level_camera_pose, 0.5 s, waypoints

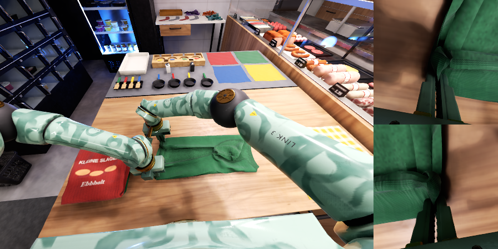R -122 534 326, 8 100 1, -99 8 -7, 5. L -127 534 159, 9 100 -2, 99 -9 9, 4. Base. Head -4 52. Camera 1351, 0 78 62, 100 0 0
R470633331508600501401508493005 L468633290509600498599491509004 B500500500 E500500

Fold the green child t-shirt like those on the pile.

R470632331508600501401508493004 L469632290509600499599491509000
